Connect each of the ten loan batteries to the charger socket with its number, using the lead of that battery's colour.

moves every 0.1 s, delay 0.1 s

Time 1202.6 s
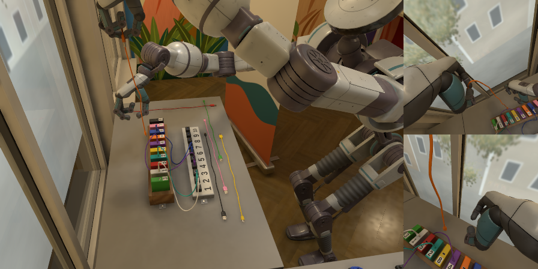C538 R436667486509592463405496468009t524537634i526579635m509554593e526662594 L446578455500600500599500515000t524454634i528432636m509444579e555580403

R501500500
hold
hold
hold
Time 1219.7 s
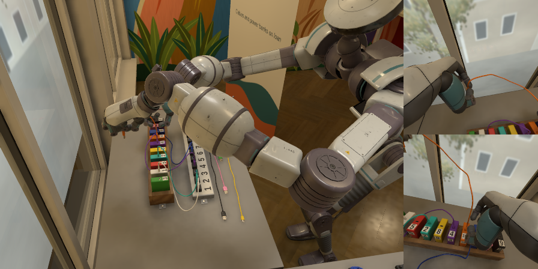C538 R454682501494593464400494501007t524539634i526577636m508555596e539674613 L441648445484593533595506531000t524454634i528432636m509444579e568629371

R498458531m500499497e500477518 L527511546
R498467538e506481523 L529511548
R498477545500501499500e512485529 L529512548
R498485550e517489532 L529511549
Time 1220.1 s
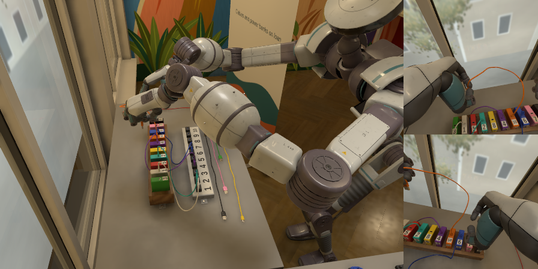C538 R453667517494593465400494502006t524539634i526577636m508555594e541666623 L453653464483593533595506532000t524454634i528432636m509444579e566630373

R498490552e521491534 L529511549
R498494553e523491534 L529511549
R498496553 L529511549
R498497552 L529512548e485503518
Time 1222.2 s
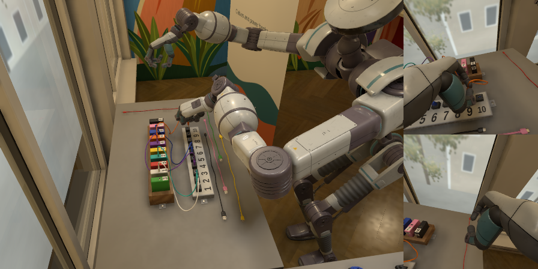C538 R450661579494593465400494502006t524539634i526577636m508554593e569655657 L485698524484593533595505531000t524454634i528432636m509444579e549653402

L500501502
L499502506
L498504511501499501500
L498505513
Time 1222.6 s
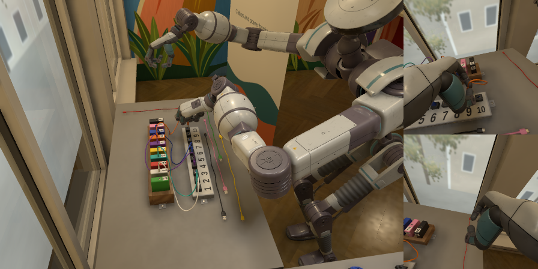C538 R450661579494593465400494502006t524539634i526577636m508554593e569655657 L484698526484593533595505531000t524454634i528432636m509444579e548654404

L498506513500500500500
L498507509
L499507505
R500500500 L500507502
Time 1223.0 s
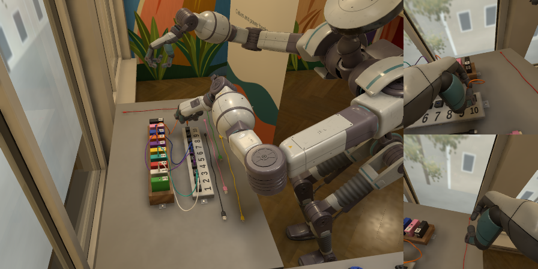C538 R450661579494593465400494502006t524539634i526577636m508554593e569655657 L483701530483593533595505532000t524454634i528432636m509444579e546657408

L500507501
L500507500
L500507500
L500506500
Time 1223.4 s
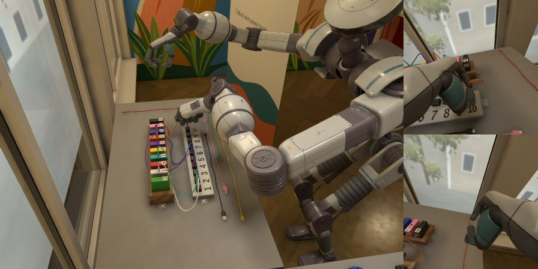C538 R450661579494593465400494502006t524539634i526577636m508554593e569655657 L483704531483593534595506532000t524454634i528432636m509444579e547659409

L500506500
L500505500
hold
hold
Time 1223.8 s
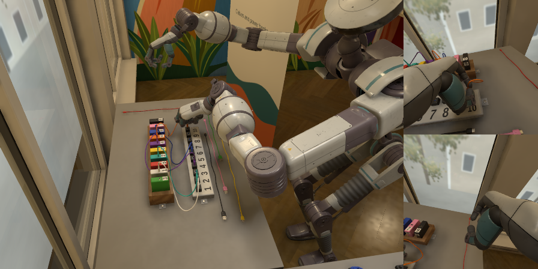C538 R451660579494593465400494502006t524539634i526577636m508554593e569655657 L483705531483593534595506532000t524454633i528432636m509444579e547660409

hold
L500504500
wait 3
L500505500
L500506500
hold
hold
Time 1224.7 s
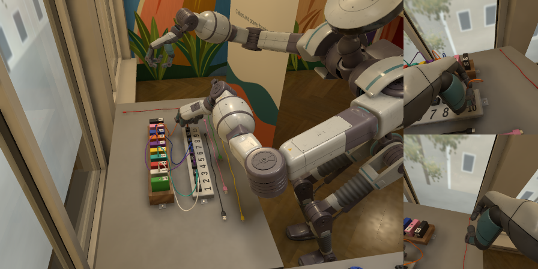C538 R451660579494593465400494502006t524539634i526577636m508554593e569655657 L483705531483593534595506532000t524454633i528432635m509444579e547660408

hold
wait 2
L499499500
L500498500
hold
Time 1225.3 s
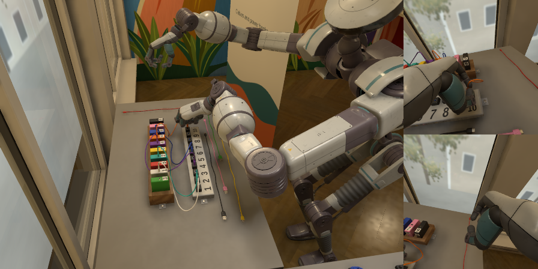C538 R450661579494593465400494502006t524539634i526577636m508554593e569655657 L483705531483593534595506532000t524454633i528432636m509444579e547659409

L501499500
hold
hold
L500500500
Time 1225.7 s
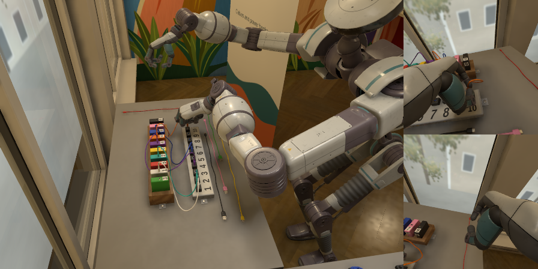C538 R450661579494593465400494502006t524539634i526577636m508554593e569655657 L484705531483593534595506532000t524454633i528432636m509444579e547659409

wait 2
L500502500
L500504500
L500505500
L500505500
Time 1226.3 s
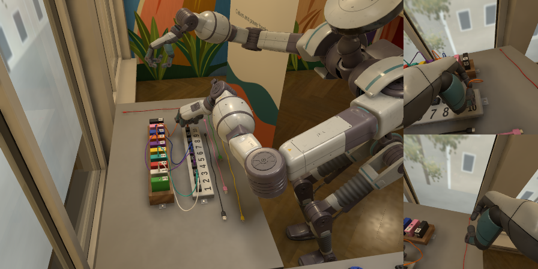C538 R450661579494593465400494502006t524539634i526577636m508554593e569655657 L484706531483593534595506532000t524454633i528432636m509444579e547660409

L500505500
hold
L500504500
hold
L500505500
hold
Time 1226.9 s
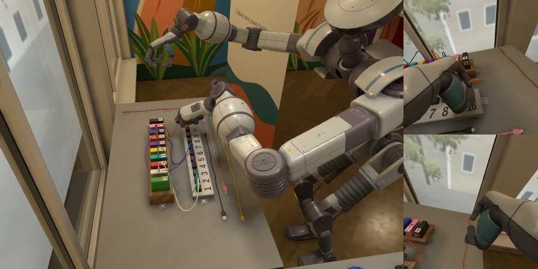C538 R450661579494593465400494502006t524539634i526577636m508554593e569655657 L484706531483593534595506532000t524454633i528432635m509444579e548661409

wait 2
L500506500t504477487i505524481
L500508500
L500509500
L500509499
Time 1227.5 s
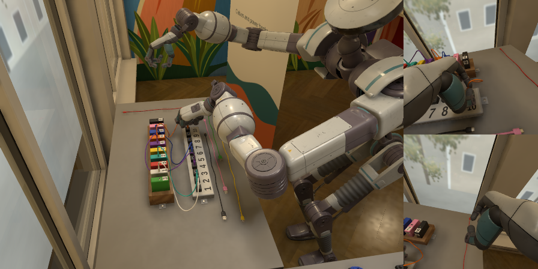C538 R450660579494593465400494502006t524539634i526577636m508554593e569655657 L484707531483593534595506532000t525454633i528432635m509444579e548661409

L499511499
L499512500
Lt504475484i505523484
hold
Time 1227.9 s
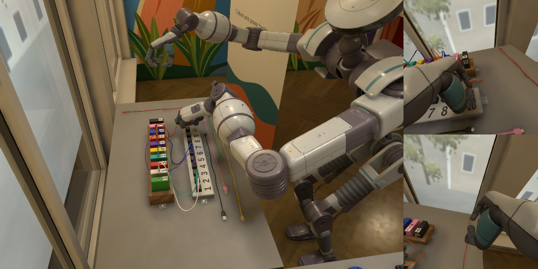C538 R451660579494593465400494502006t524539634i526577636m508554593e569655657 L484708531483593534595506532000t525454633i528432635m509444579e548662409

L500506499
hold
hold
hold
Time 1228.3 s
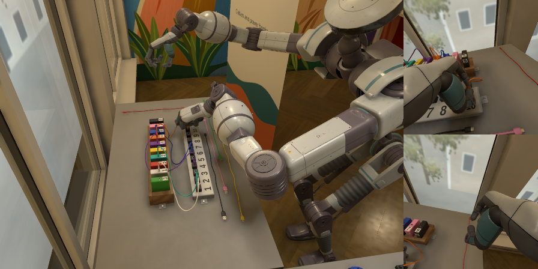C538 R450660579494593465400494502006t524539634i526577636m508554593e569655657 L484709531483593534595506532000t525454633i527432636m509444579e548662409

L500503499t502487493i503513492
L500500500t500500501i500501500
Lt499501500i499499500
L499499500
L499496499t500501500i499499500
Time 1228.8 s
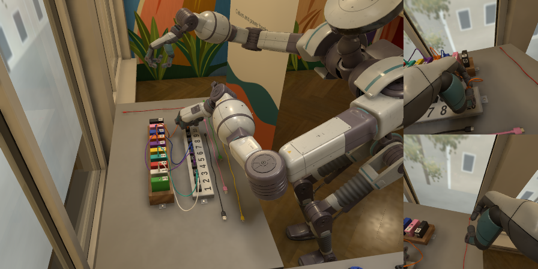C538 R450661579494593465400494502006t524539634i526577636m508554593e569655657 L484709531483593534595506532000t525455634i528431636m509444579e548662409

L499491497501500500500t500502500i499499500
L499488497502500499500t500505499i499495499m500500501e500492495
L499488497t500508500i499491499m500501506
L499492499t500505500i499493500m500500507
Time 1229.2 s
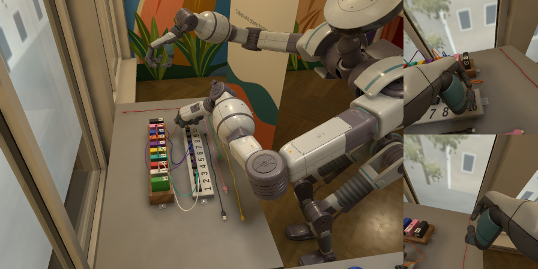C538 R450660579494593465400494502006t524539634i526577636m508554593e569654657 L483705530484592535595504532002t524459633i527427635m509445579e548660407

Lt500501500i500497500m500500507
Lm500500507
Lm500501506
Lt500497500i500502500m500501505
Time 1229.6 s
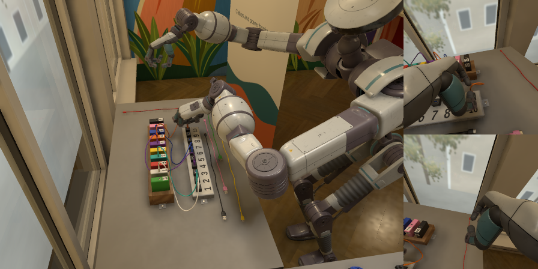C538 R450661579494593465400494502006t524539634i526577636m508554593e569655657 L483704530484592535595504532007t524461633i527422635m509445589e548660407

Lt500495500i500505500
hold
Lt500497500i501505500
Lt500497500i501505500
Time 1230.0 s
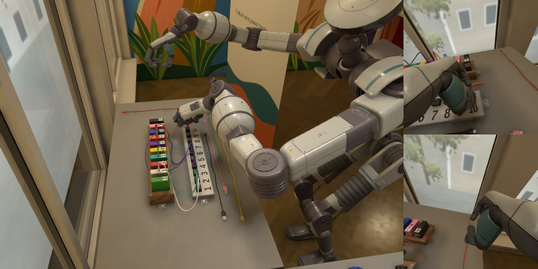C538 R450661579494593465400494502006t524539634i526577636m508554593e569654657 L483704530484592535595504532000t524457633i527427635m509446592e548660407

Li501505500
Lt500497500i500505500
Lt500496500i500505500
Lt500496500i501505499
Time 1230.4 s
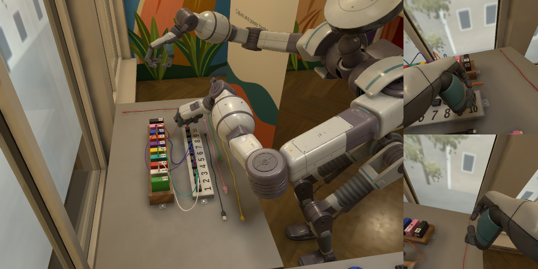C538 R450661579494593465400494502006t524539634i526577636m508554593e569654657 L483704530484592535595504532000t524454633i527433636m509446592e548660407

Lt500496500i501505499
Lt500499499i500501499
Lt501490494i502510494m500500498
Lt503480488i504519487m500500496
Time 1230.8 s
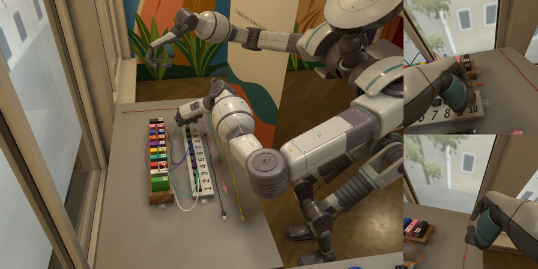C538 R450661579494593465400494502006t524539634i526577636m508554593e569654657 L483704530484592535595504532000t525453634i528434636m509446592e548660407

L500501500t504474483i506524482
L500503500i505524482m500500496
L500506500m500500496
L500509500m500500496
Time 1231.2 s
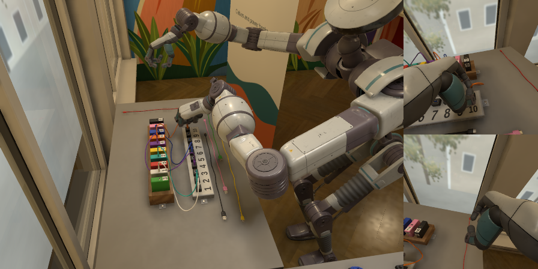C538 R451660579494593465400494502006t524539634i526577636m508554593e569654657 L483704530484592535595504532000t525453634i528434636m509446587e548660407

L499512500m500500496
L499513500m500500496
L499514500
L499514500m500500497
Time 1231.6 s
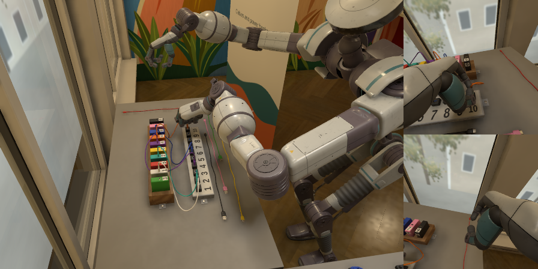C538 R451660579494593465400494502006t524539634i526577636m508554593e569655657 L483705530484592535595504532000t525453633i528434636m509446582e548661407

L499512500
L499512500m500499498
L499513500
hold
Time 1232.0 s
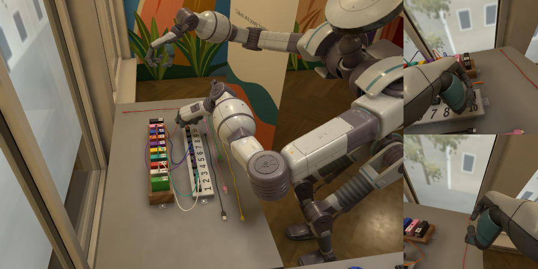C538 R451660579494593465400494502006t524539634i526577636m508554593e569654657 L483705530484592536595505532000t525453633i528434636m509445580e549662407

L498513501
hold
hold
R496509501501494501500t500501500 L499507501t503477486i505521485
R494516501502488502500 L499501501t501489493i502508493m500500505
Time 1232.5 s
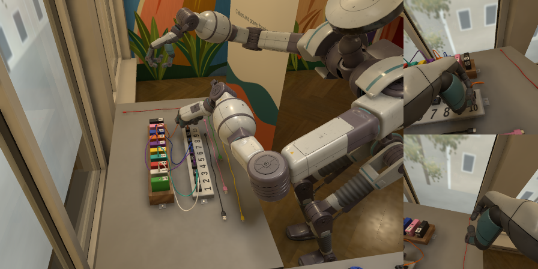C538 R451660579494593465400494501006t524539634i526577636m508554593e569655657 L483705530484592536595505532000t525453633i528434635m509445579e549662407

R493521501503484502500 L498500501t500504499i499492499m500502510
R494521501503482502500 Lt499510500i498486500m500501510
R495521500503481503500 Lt500512501i498485501m499500508
R495522500503481503500 L500498500t500510502m499499505
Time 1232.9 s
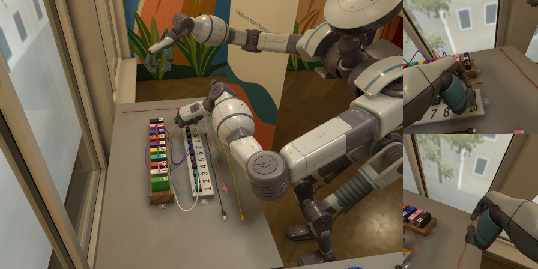C538 R448669580499595468403491476006t524540634i526577636m508554593e568658655 L483706530484592535595504532002t524458632i527425635m509446589e548662407

R495522501503481503500 L501488496t500503501i500497500
R495523501504481503500 L501476491500501500500i500501500e499483491
R495522500504481503500 L501463488500505500500e501475482
R495522499504481503500 L501458486500508500500e503474479
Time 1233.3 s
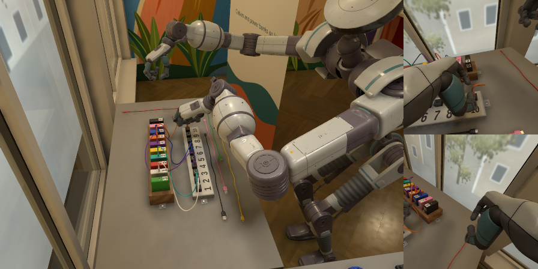C538 R447679580503596473414489450006t524540634i526577636m508554593e565662651 L483699528484592535595504531011t524464634i526420635m508446593e549656404

R495522499503481503500 L500462489500513499500e505477479
R495522500504481503500 L498470493500516499500e506480481
R495522501504481503500 L497476496500518500500e507483482
R495522500504481503500 L497478497500518500500e506484485
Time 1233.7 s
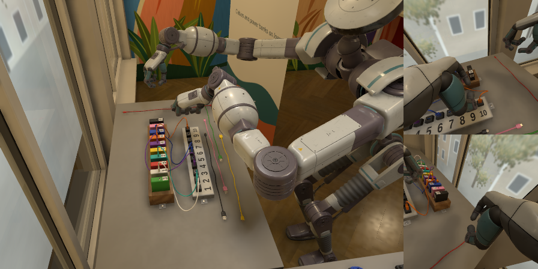C538 R445688581505598480432489427006t524540634i526577636m508554593e559666645 L484684524492592537599504512011t524464634i526420635m508446593e551647395

R495522500504481503500 L498480497500518499500e506486486
R495522500504481503500 L498479497501518499500e505486488
R495523500504481503500 L498479497501518500500e504487491
R495522500504481503500 L497479498501518500500e503488493
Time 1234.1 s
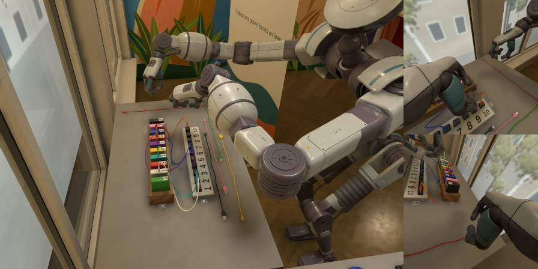C538 R443698581506599486456490411006t524540634i526577636m508554593e553668637 L483675523502593538599504485011t524464634i526420635m508446593e553641391

R495520500504481503500 L497480498501518500500
R496522500504481503500 L498483498500516500500
R496522500504481503500 L498485498500513500500
R496522500505481503500 L499488499501510499500
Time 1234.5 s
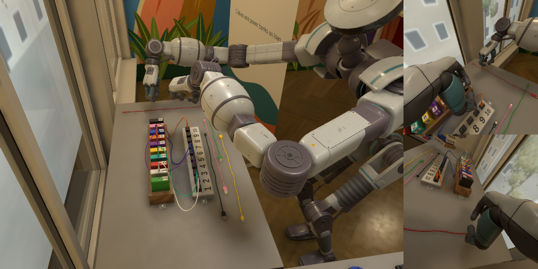C538 R441707581504600492483493402006t524540634i526577636m508554593e546668628 L483666522511593536592504462011t524464634i526420635m508446593e553637390

R495521500505481503500 L499494500501506499500
R496520500504482502500
R496516500503485502500
R497513500503489502500
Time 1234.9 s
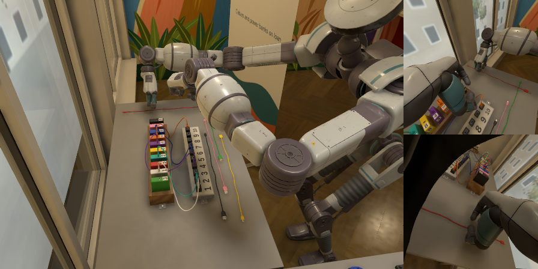C538 R439716582501600498511497401006t524540634i526577636m508554593e539667619 L483664521514592536589504455011t524464634i526420635m508446593e553636390

R499507501 L501500500
hold
hold
hold
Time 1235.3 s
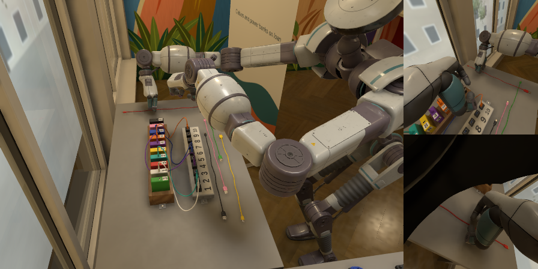C538 R439718582500600500518500402006t524540634i526577636m508554593e538667618 L483664522514592536589504455011t524464634i526420635m508446593e553637390

hold
R500502498
R500504497500499500500
R500505497
R500505498
